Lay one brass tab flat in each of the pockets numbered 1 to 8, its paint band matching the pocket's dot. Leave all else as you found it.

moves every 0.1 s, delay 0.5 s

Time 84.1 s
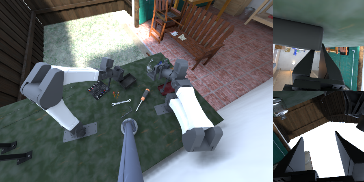C561 R525625357431524569427481434075 L475648362555563555432497573011

L488500466479480513500
L488500466479480512500
L489501466478481510500
L489502465476481509500
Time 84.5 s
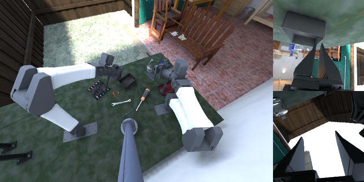C561 R525625357431524569427481434075 L471641352538577551422499562011

L487505467476480507500
L487510468477481506500
L491521477483486504500
L495529487490491502500
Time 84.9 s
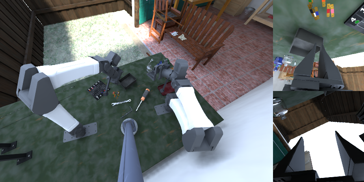C561 R525625357431524569427481434075 L467641339514594532408500540011

L497528494
L498521496
L499512498
hold
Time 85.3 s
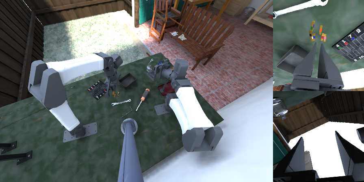C561 R525625357431524569427481434075 L462646327502600506402501518011

L499503499
hold
L499503499
L499506499498501500500
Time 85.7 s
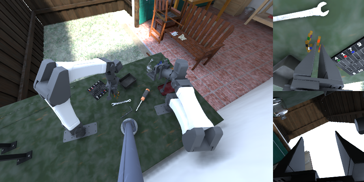C561 R525625357431524569427481434075 L462653326501600503401501515011

L499509498498502500500
L498510498
L498509499499501500500
L499508500
L499509499499500501500
L498510499
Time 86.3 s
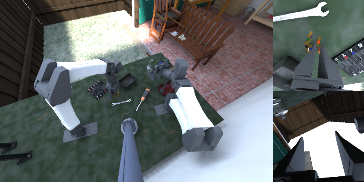C561 R525625357431524569427481434075 L462654326502600502401501516011

L497511499499500502500
L497513498
L496515499
L496516498
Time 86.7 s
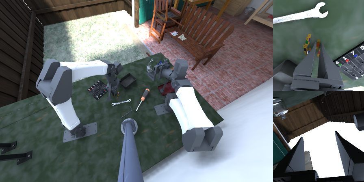C561 R525625357431524569427481434075 L461657326502600502401501517011

hold
hold
L496516499498500503497
hold
L497516499498500502497
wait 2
L496516499
hold
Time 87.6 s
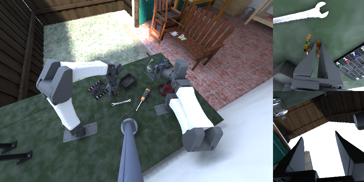C561 R525625357431524569427481434075 L461657326501600502401501517007

L496516499499500503504
hold
hold
hold
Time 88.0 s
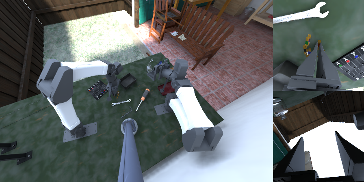C561 R525625357431524569427481434075 L461657326501600502401501517005

L496516499
hold
hold
L495513496505500502500
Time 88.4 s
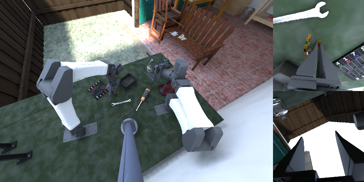C561 R525625357431524569427481434075 L461657326501600502401501517005

L494511492511500501500
L488516484512500503500
L484520478509500505500
L493506492509500502500
L502490507508500499500
L501477509505499499500
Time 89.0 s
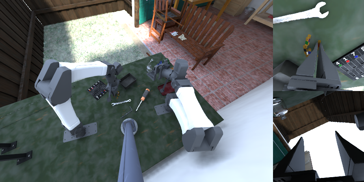C561 R525625357431524569427481434075 L462657326503599510401501517005

L498467507503497499490
L498472506
hold
hold
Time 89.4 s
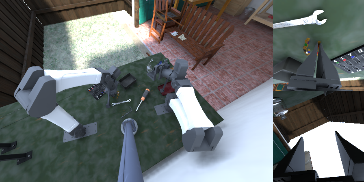C561 R525625357431524569427481434075 L461656324504597525401500516000

L500497502501499500500
hold
hold
R500500500 L500500500500500500500
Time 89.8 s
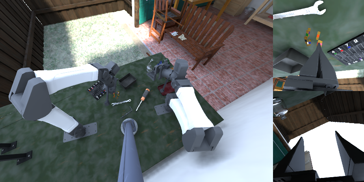C561 R525625357431524569427481434075 L460648326504596527401501514000

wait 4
L500499501493501501512
L501501501486502502500
L502509501482502502500
L501519500483502502500
L499522499488501502500
L499519498494500501500
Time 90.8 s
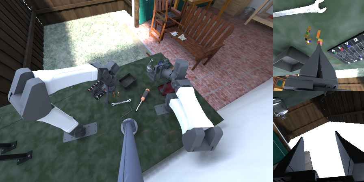C561 R525625357431524569427481434075 L460648326504597524401501515000

L500510499
L500505500
hold
hold
